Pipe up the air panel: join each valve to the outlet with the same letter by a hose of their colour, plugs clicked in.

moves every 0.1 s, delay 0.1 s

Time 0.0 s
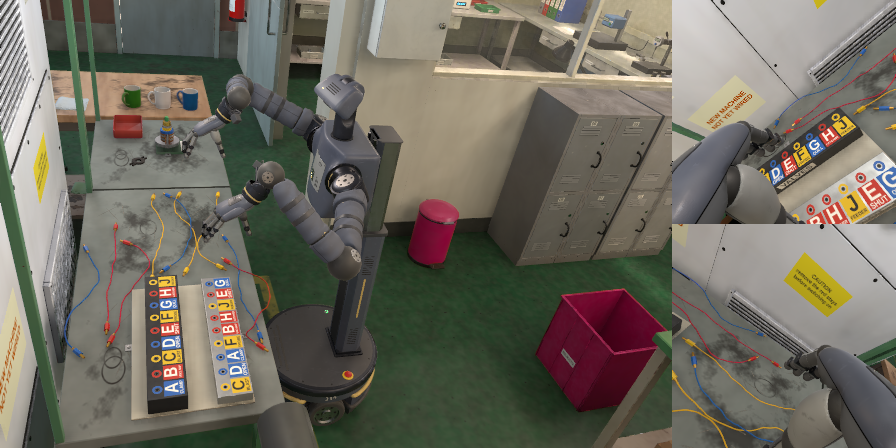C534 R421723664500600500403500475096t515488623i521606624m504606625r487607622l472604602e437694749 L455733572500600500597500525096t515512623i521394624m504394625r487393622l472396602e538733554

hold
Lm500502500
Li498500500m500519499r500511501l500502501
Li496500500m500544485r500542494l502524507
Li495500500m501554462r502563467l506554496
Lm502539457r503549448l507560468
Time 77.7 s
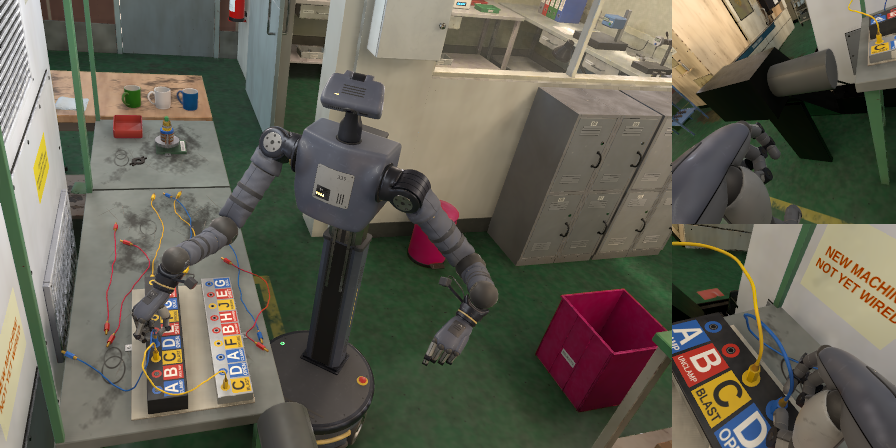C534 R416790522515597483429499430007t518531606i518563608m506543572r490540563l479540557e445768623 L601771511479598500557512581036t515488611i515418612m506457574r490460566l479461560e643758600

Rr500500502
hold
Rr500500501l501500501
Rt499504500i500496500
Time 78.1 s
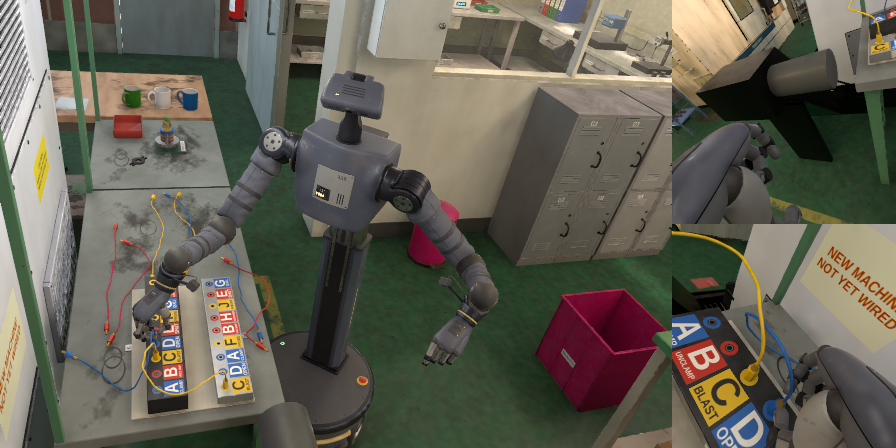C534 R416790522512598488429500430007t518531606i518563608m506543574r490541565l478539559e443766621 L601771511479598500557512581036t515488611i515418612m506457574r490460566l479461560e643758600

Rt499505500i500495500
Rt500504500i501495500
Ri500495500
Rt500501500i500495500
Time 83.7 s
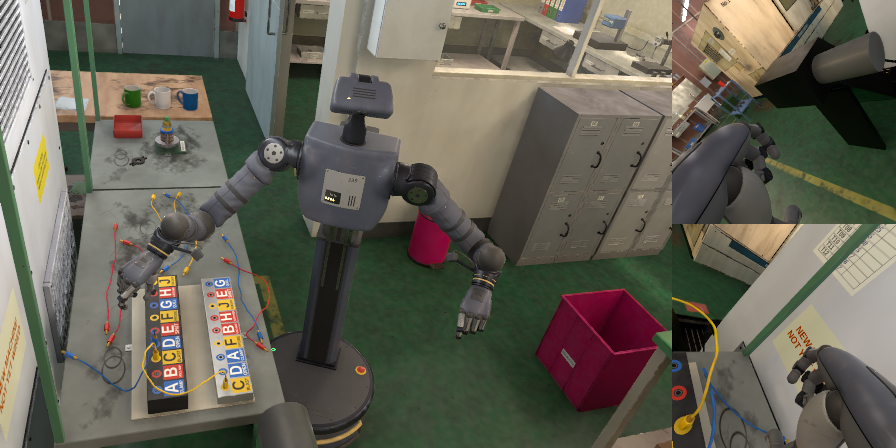C534 R409757514483597481453475415035t515512611i515581612m507544574r490540566l479539560e428759612 L622757524494597477538523589036t515488611i515418612m506457574r490460566l479461560e656755621

L499500500 B500500517
R497501502 L497500499
hold
L499499500
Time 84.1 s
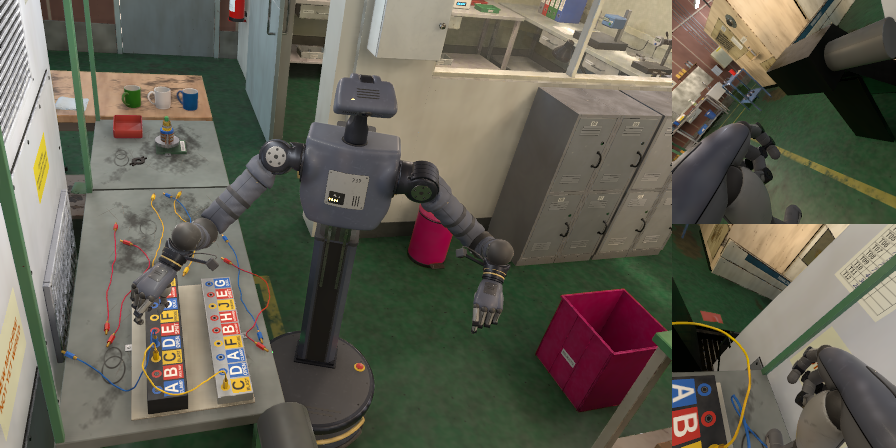C534 R418757506484597480458475412035t515512611i515581612m507544574r490540566l479539560e431759605 L630757529495597477532524592036t515488611i515418612m506457574r490460566l479461560e658755628

hold
R501499500
hold
hold
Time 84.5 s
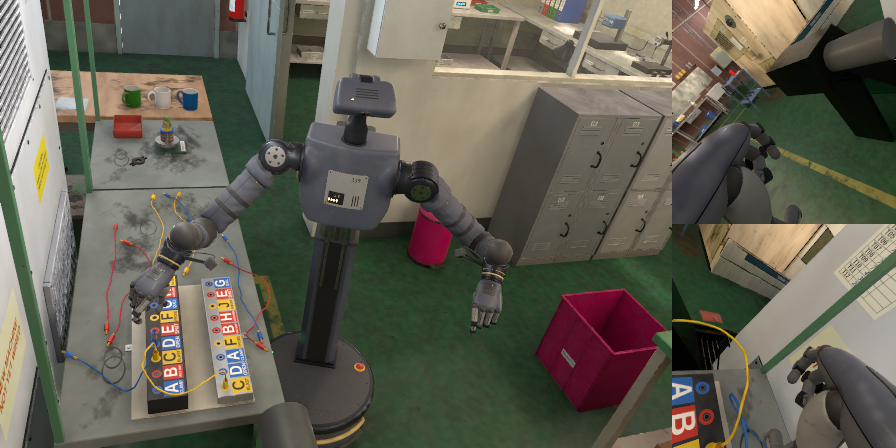C534 R418757507484597480458475412035t515512611i515581612m507544574r490540566l479539560e431759605 L630757529495597477532523592036t515488611i515418612m506457574r490460566l479461560e658755628

hold
R500503500e500503500 L500503500e500503500
R500510500e500510500 L500510500e500510500
R500519500e500518501 L500519500e499518501
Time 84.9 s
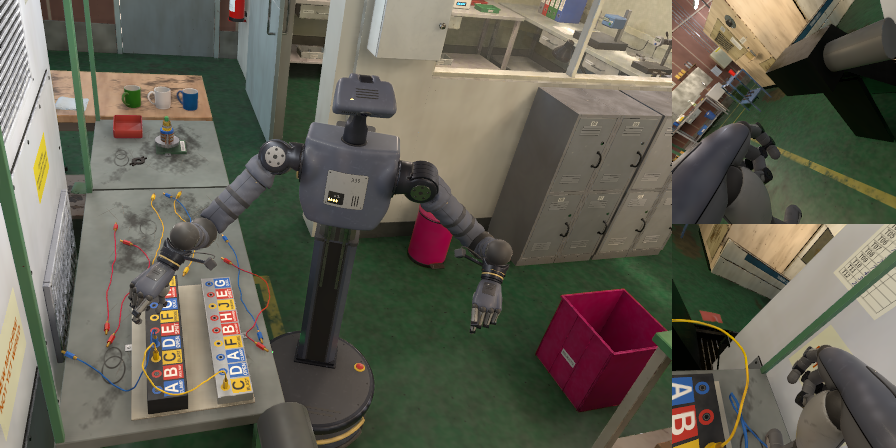C534 R417758507484597480458475413035t515512611i515581612m507544574r490540566l479539560e431761605 L629758529495597477532523592036t515488611i515418612m506457574r490460566l479461560e658757628

R500524500e501522502 L500524500e499522502
R500524500e501522501 L500524500e499522502
R500522500e500521501 L500522500e499521501
R500518500e500519499 L500518500e500519499
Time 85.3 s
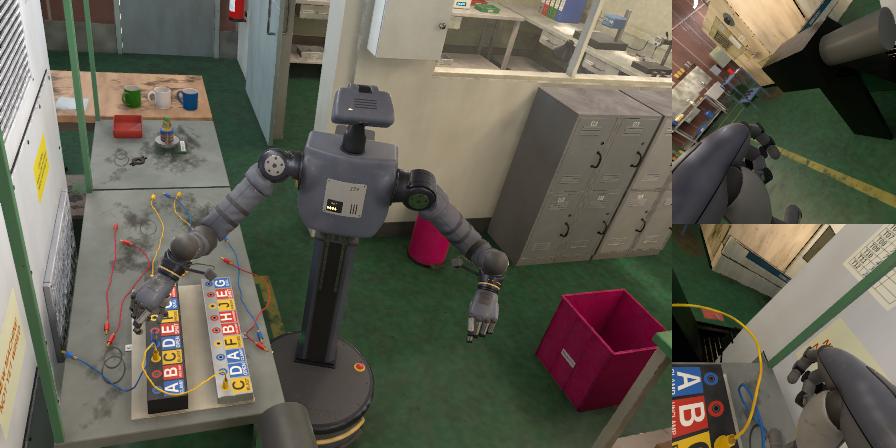C534 R417767507484597480458475412035t515512611i515581612m507544574r490540566l479539560e431768606 L629767529495597477532524592036t515488611i515418612m506457574r490460566l479461560e657764629

R500512500e499516497 L500512500e503516497
R500504500
hold
hold
